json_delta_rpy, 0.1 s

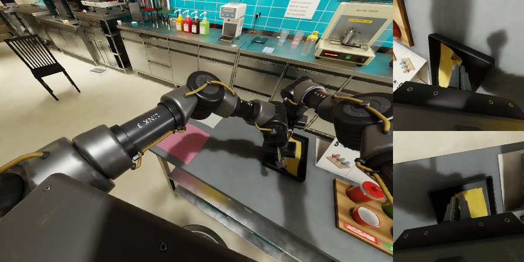R 725 -260 52, 20 -29 -94, -20 -95 25, 8. L 542 -221 51, 15 -47 -87, 18 88 -44, 2. Base. Head 20 49. Camera 124 27 592, 62 23 -75, 34 -94 0

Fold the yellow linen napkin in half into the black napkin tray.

{"right": {"position": {"x": -0.3, "y": 3.5, "z": -4.4}, "rotation": {"roll": 0.7, "pitch": -0.3, "yaw": -0.1}, "grip": 0.05}, "left": {"position": {"x": 0.6, "y": 3.2, "z": -3.6}, "rotation": {"roll": 1.0, "pitch": 0.2, "yaw": 0.0}, "grip": 0.00}}
